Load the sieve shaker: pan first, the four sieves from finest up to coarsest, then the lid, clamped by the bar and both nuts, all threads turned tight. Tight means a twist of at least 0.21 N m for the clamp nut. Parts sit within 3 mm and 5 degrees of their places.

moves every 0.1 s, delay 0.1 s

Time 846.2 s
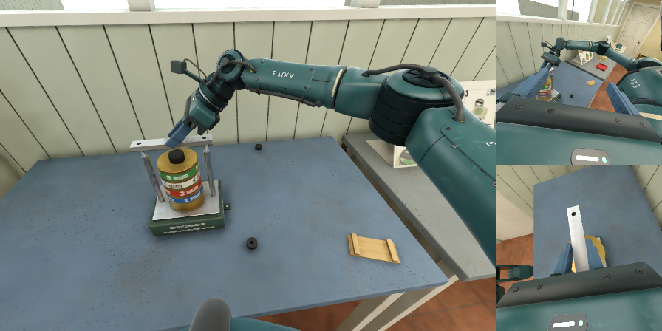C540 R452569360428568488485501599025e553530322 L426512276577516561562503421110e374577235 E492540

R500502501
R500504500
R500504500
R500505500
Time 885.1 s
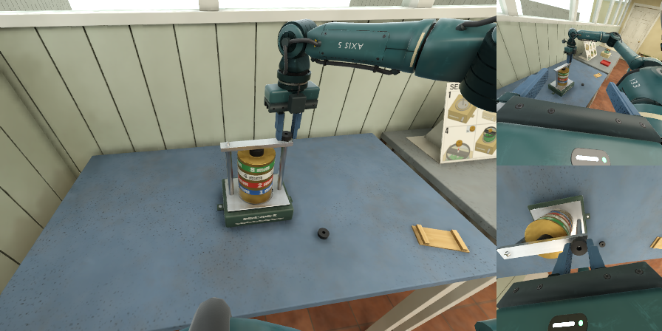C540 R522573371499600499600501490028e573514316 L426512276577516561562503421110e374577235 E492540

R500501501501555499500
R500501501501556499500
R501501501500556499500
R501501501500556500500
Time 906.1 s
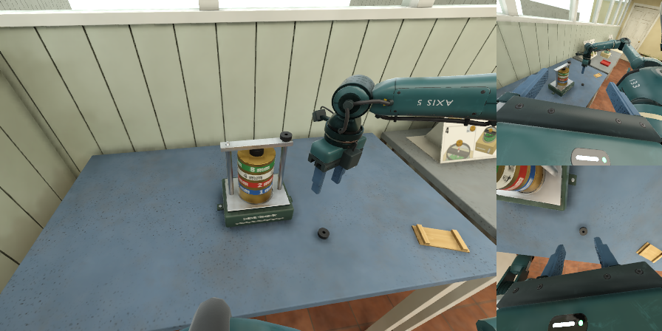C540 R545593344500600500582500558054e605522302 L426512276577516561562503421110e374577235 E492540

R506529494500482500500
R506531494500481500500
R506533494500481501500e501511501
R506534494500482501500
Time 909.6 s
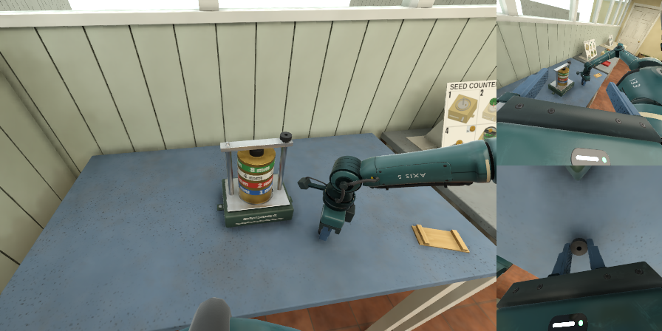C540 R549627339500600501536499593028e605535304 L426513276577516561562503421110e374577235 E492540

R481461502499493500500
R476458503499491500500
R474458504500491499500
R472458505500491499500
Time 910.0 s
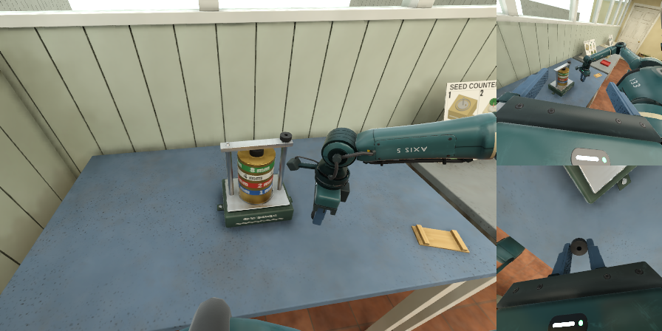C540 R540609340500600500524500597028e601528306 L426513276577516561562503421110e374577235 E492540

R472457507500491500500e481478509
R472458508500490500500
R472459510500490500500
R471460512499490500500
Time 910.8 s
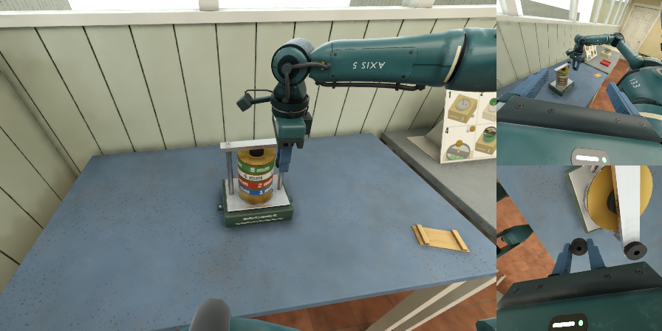C540 R513573351501600499493501600028e578513315 L426512276577516561562503421110e374577235 E492540

R464477526501487500500
R462484528500488500500
R464495526500490500500
R469502523501492500500
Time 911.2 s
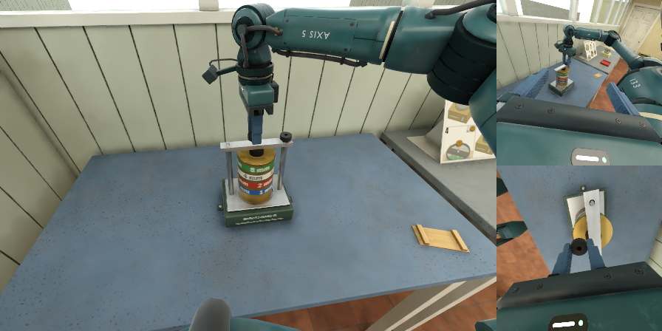C540 R496566363501600499474501597028e558513319 L426513276577516561562503421110e374577235 E492540

R478506517502494500500
R487505511501497500500
R495503505501499500500
hold
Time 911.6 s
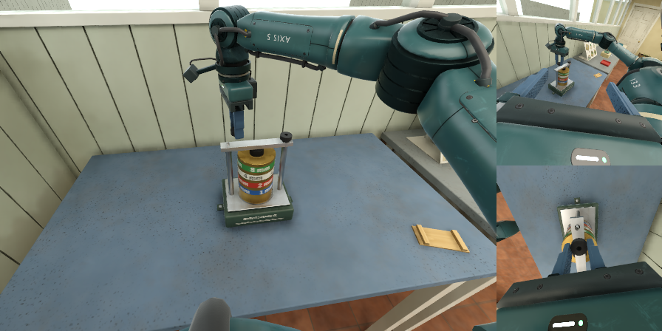C540 R491568367501600500470500595028e548516319 L426512276577516561562503421110e374577235 E492540

hold
R500500500
R499501500
R493502498
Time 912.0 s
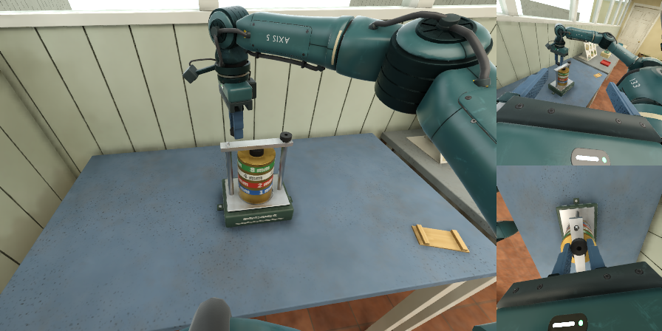C540 R491568367501600501470500595028e549516319 L426512276577516561562503421110e374577235 E492540

R487503497499500500500
R484503496
R486504496500500501500
R493504498500500501500
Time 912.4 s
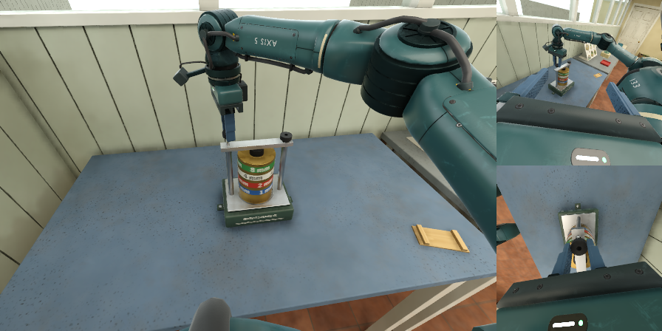C540 R485570365501600500470500595028e544517319 L426513276577516561562503421110e374577235 E492540

R499504499
R502503500
R502503500
R502503500
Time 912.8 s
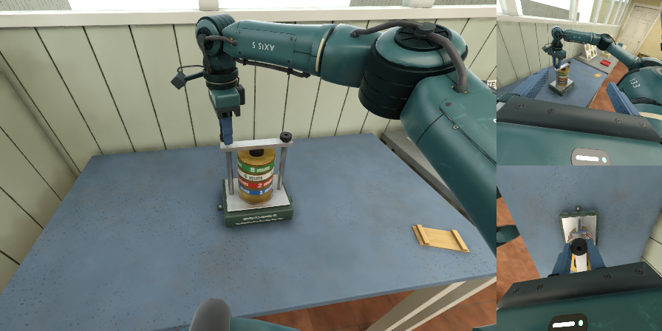C540 R485571365500600500470501595028e544518319 L426512276577516561562503421110e374577235 E492540

R502504500
R501504500
R500504500
hold
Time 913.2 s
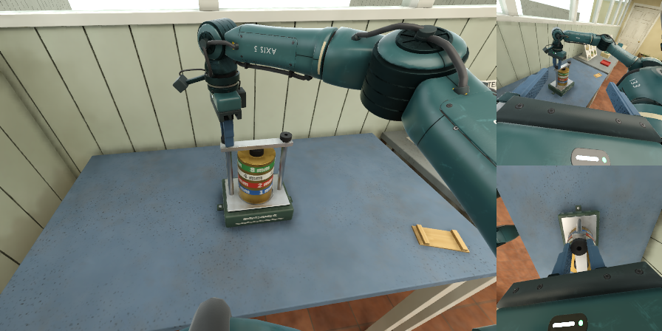C540 R485573365500600500470500595028e545519320 L426512276577516561562503421110e374577235 E492540

R500501500
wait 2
R500502500500523500500e499496499
R500503500500546500500
R500503500500555500500
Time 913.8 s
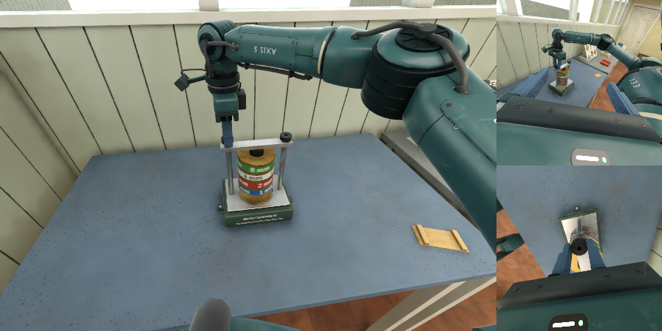C540 R485573365500600499503501600028e544518319 L426513276577516561562503421110e374578235 E492540

R500503500501556500500
R500503500501557500500
R500503500501556500500
R501503500501556500500
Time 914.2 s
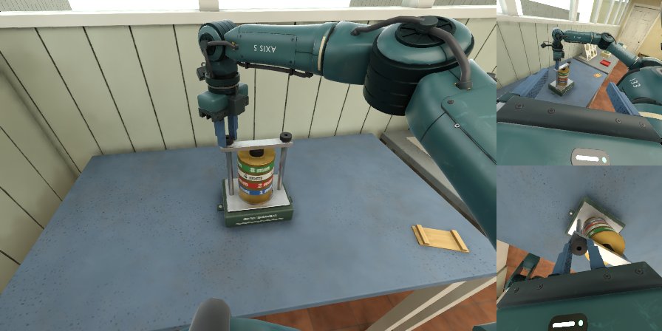C540 R485573365500600499576501565028e544516319 L426513276577516561562503421110e374578235 E492540

R501503500501556500500e497492498
R501503500500557499500
R501503500500556499500
R501503500500556499500
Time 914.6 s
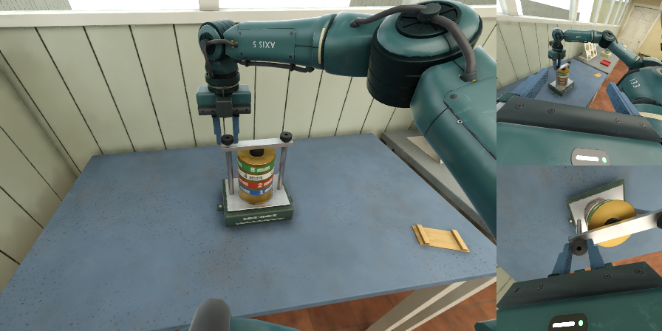C540 R485573365500600499597500477028e543513318 L426512276577516561562503421110e374577235 E492540

R501502500500556499500
R502502500501557499500
R502501500500557499500
R502500500500556500500
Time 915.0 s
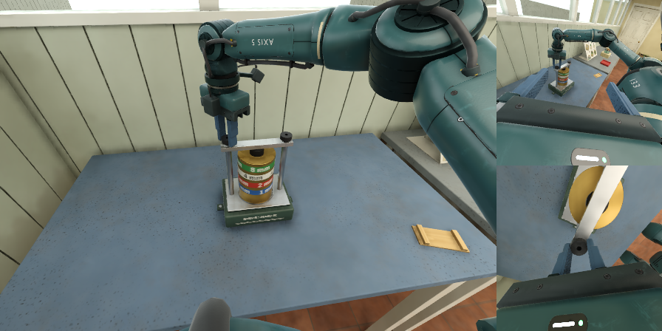C540 R485573365500600499557500418028e542511317 L426512276577516561562503421110e374577235 E492540

R502499500501556500500
R502499500500556499500
R502498500500552499500e494491495
R502498500500534499500
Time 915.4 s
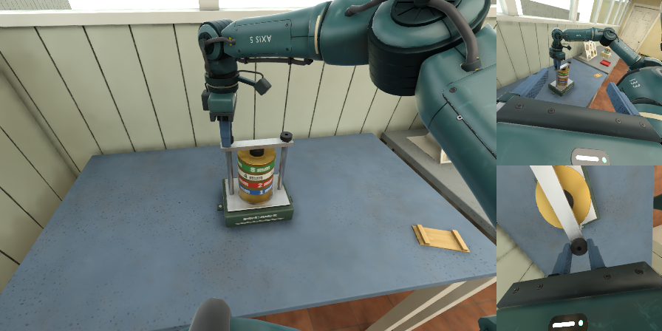C540 R485573365500600499480499402028e540508315 L426512276577516561562503421110e374577235 E492540

R502498500500513499500
hold
hold
R502498500500500499510
R502498500500500499509
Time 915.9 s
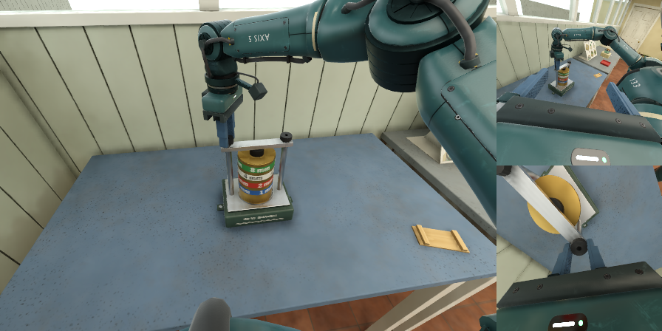C540 R485573365500600499469499405028e540508315 L426513276577516561562503421110e374577235 E492540

hold
hold
R500500499500488500500
R500501499500467500500
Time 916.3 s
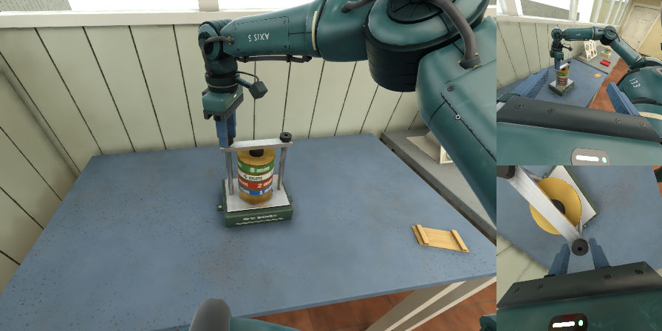C540 R485572365501600499476499403037e540507315 L426513276577516561562503421110e374577235 E492540

R499502500500452500500
R499502500499448500500
R500501500499447500500
R500501500500446500500
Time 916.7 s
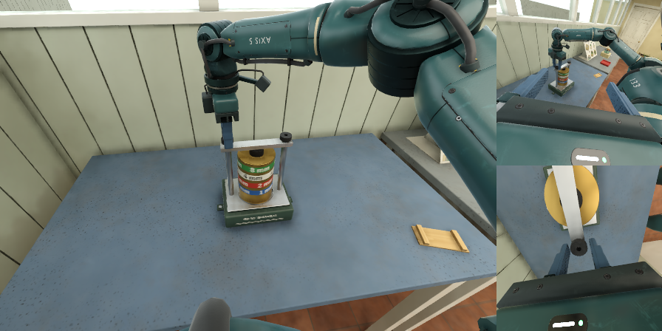C540 R485573365500600499540499408037e542511317 L426513276577516561562503421110e374577235 E492540

R500500500500446500500
R499500500499447500500
R499500501499447500500
R500500500500446500500
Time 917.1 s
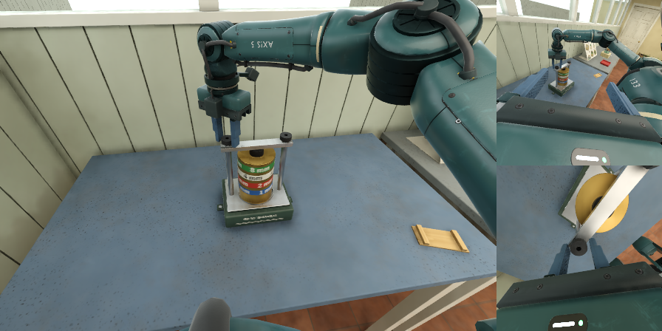C540 R485573365500600499594499465037e543513318 L426513276577516561562503421110e374577235 E492540

R500500500500447500500
R500500500499447500500e501503500
R500500500499446500500
R500500500500447500500
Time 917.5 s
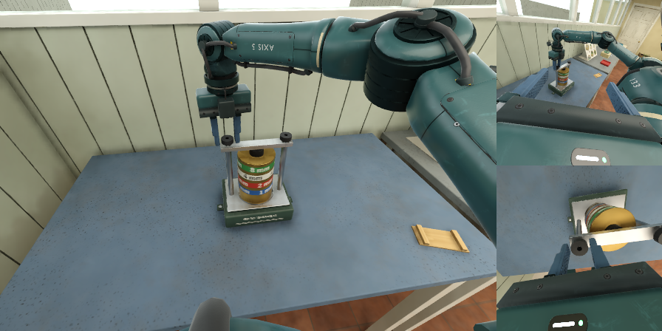C540 R485573365500600499585500553037e543515318 L426512276577516561562503421110e374577235 E492540

R500500500500447500500
R500500500499447500500
R500500500499447500500
R500500500500446500500
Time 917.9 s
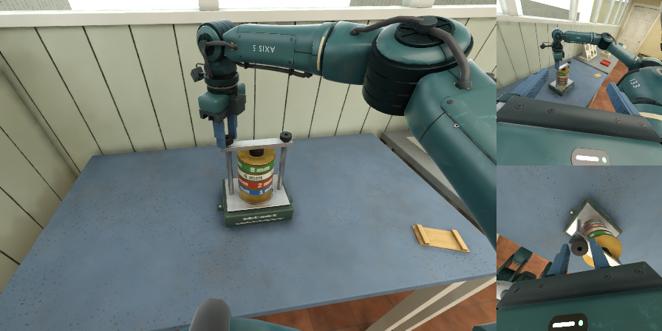C540 R485573365500600499531501595037e544517319 L426512276577516561562503421110e374577235 E492540

R499501500500447500500
R500500500499447500500
R500500500499447500500
R500500500500446500500e500501501
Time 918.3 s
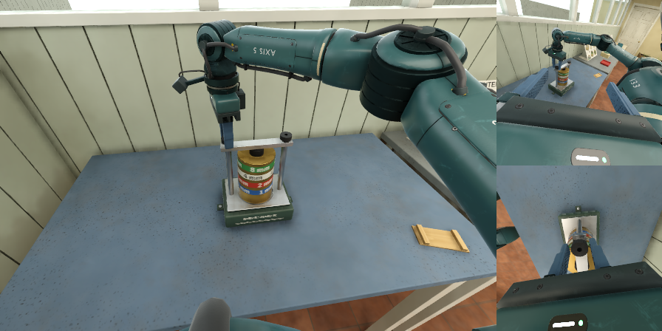C540 R485573365500600499444501583037e545519320 L426512276577516561562503421110e374577235 E492540

R500500500500446500500
R500500500500447500500
R500500500499447499500
R500500500499447499500
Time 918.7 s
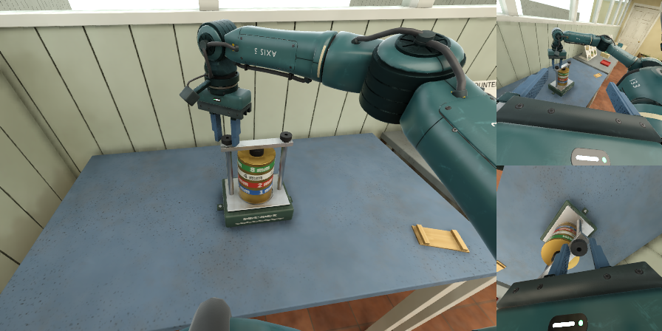C540 R485573365500600500404500526037e545521320 L426512276577516561562503421110e374577235 E492540

R500500500500447500500
R500500500500447500500
R500500500499459500500
R499500500499480500500
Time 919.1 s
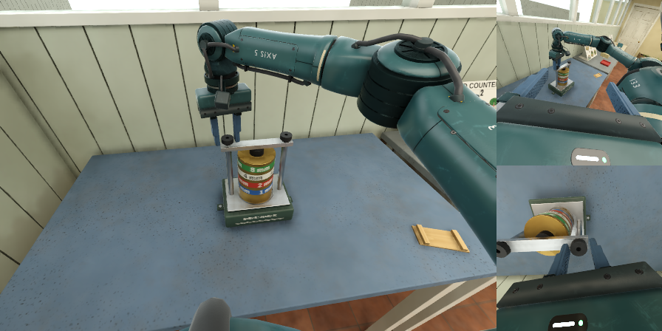C540 R485573365500600499416500446037e545522321 L426512276577516561562503421110e374577235 E492540

hold
R500500500
R501500500501500500477
hold
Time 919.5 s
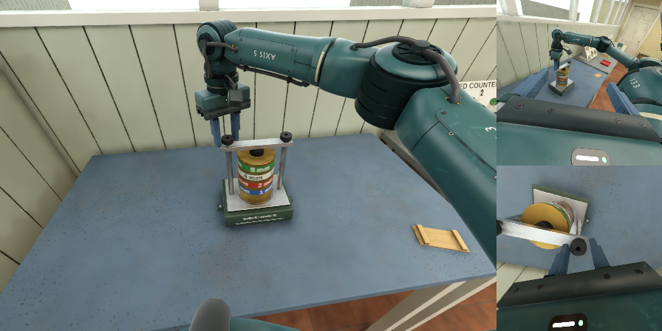C540 R485573365500600500418500442033e545522321 L426512276577516561562503421110e374577235 E492540

hold
hold
R499500499500513500500
R499500499500535500500
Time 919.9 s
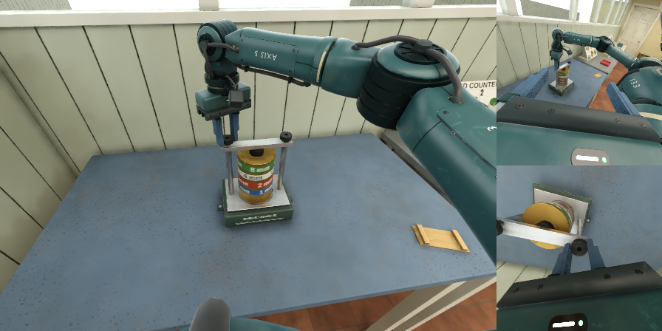C540 R485573365500600500417500444028e545522320 L426512276577516561562503421110e374577235 E492540

R499500499500549500500e498493498
R499500499500554500500
R499500499500555500500
R499500499501554500500
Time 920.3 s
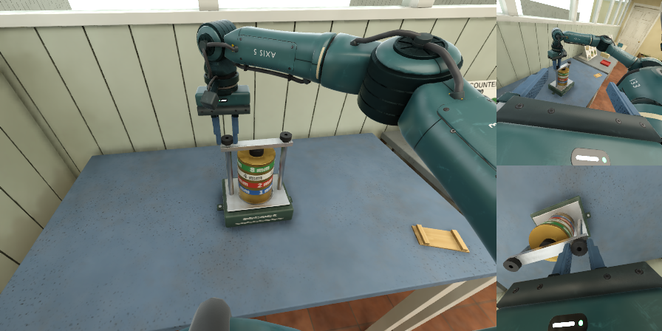C540 R485573365500600499401501514028e545520320 L426512276577516561562503421110e374577235 E492540

R499500499501555500500
R499500499501555500500
R499500499501555501500
R499500499501555501500
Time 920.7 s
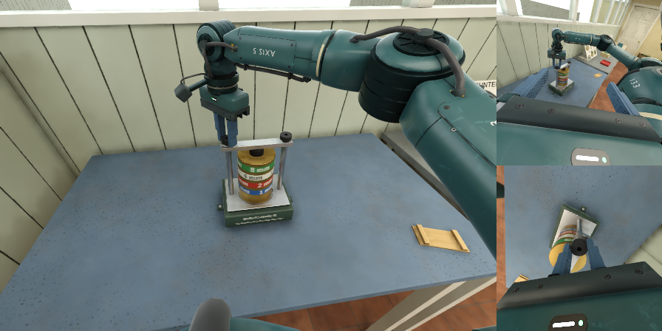C540 R485573365501600500452501588028e544519320 L426512276577516561562503421110e374577235 E492540

R499500500501555500500
R499500500501555500500
R499500500501555501500
R499500499501555500500e500492497
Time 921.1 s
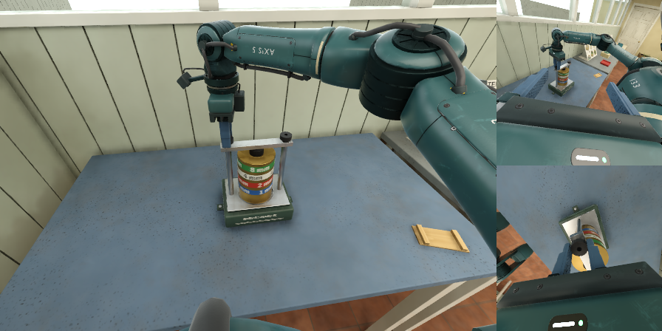C540 R485573365501600499523501597028e544518319 L426512276577516561562503421110e374577235 E492540

R500500500501554500500
R500500500501554500500
R500500500501555500500
R500500500501555499500
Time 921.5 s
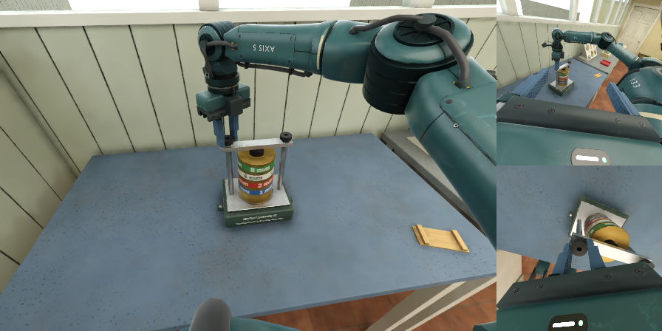C540 R485573365500600499587501550028e544515318 L426513276577516561562503421110e374577235 E492540

R500500499501555499500
R500500499501555499500
R500500499501555499500
R500500500500554499500e495492495
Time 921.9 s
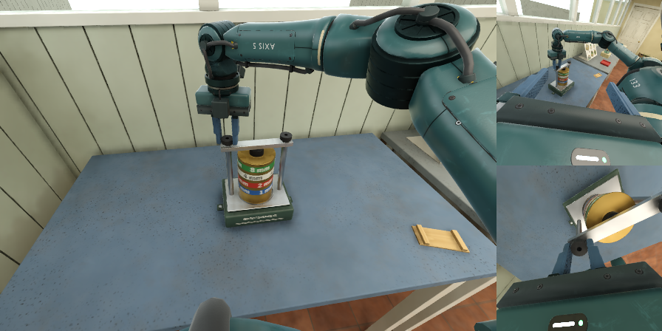C540 R485573365500600500592500460028e543513318 L426513276577516561562503421110e374577235 E492540

R500500500500555500500
R500500500501555500500
R500501500500555499500
R500501500500555500500
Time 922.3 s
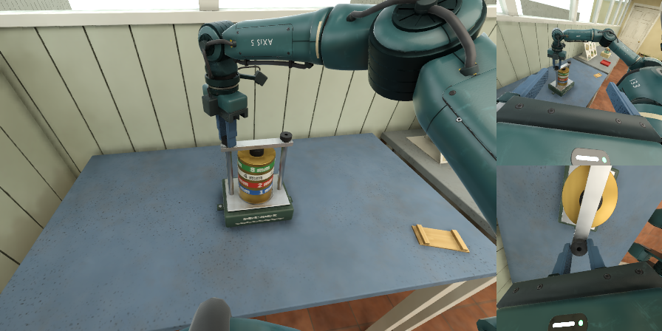C540 R485573365500600499542500409028e541510316 L426512276577516561562503421110e374577235 E492540

R500501500501555500500
R500501500501555500500
R500501500501543500500
R500500500500520500500
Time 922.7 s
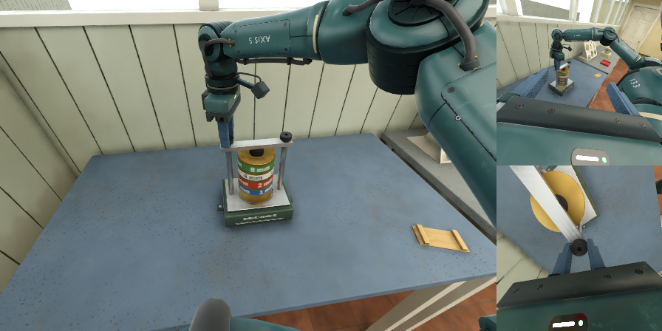C540 R485573365500600499459499409028e540508315 L426512276577516561562503421110e374577235 E492540

R500500500500505500500
hold
hold
R500500500500500500510
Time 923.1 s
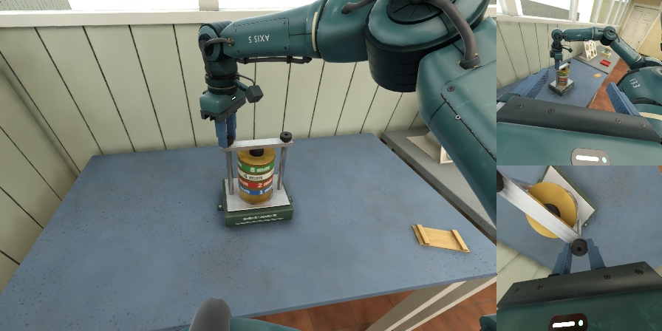C540 R485573365500600499454499411028e540508315 L426512276577516561562503421110e374577235 E492540

hold
hold
hold
R500500500500488500500
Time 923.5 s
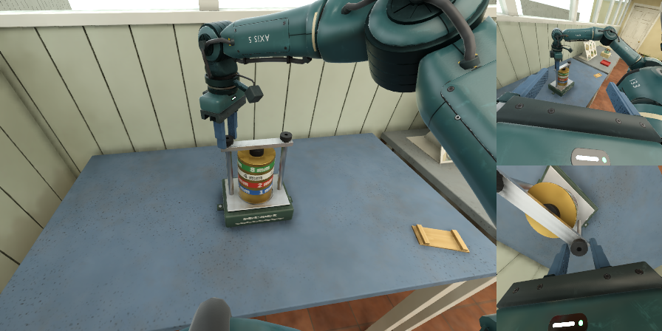C540 R485573365500600499454499411038e540508315 L426512276577516561562503421110e374577235 E492540

R500500500500466500500
R500500500500450500500
R501500500500445500500
R501500500500445500500
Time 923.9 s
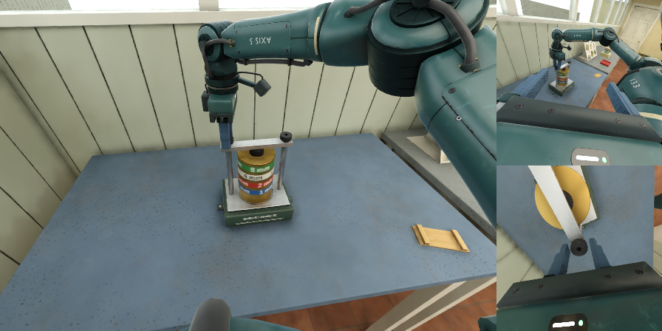C540 R485573365500600499518500402038e542510316 L426512276577516561562503421110e374577235 E492540

R500500500500445500500
R499500500500445499500
R500501500499446499500e500504501
R500500500499446500500
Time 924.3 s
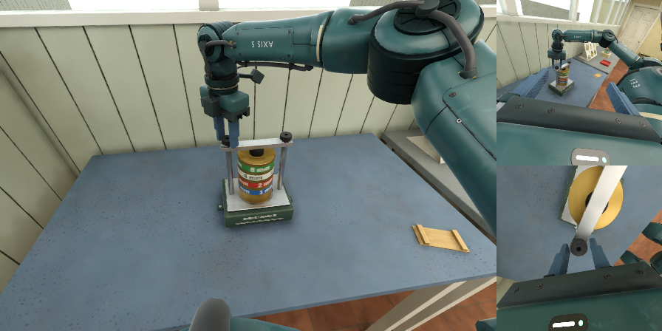C540 R485573365500600499584499446038e542512317 L426512276577516561562503421110e374577235 E492540

R500500500500445500500
R500500500500445500500
R500500500499445500500
R499500500499445500500
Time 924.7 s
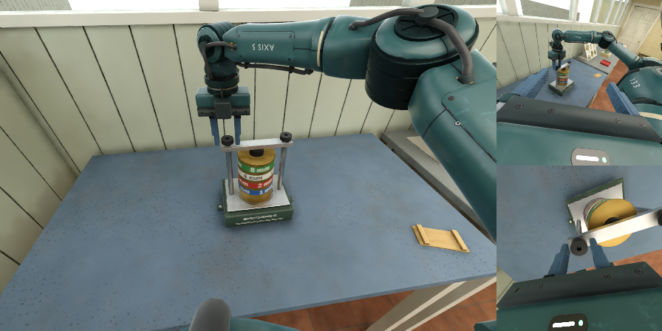C540 R485573365500600499597500526038e544515318 L426513276577516561562503421110e374577235 E492540

R500500500500445500500
R500500500500445500500
R500500500499445500500
R500500500499445500500
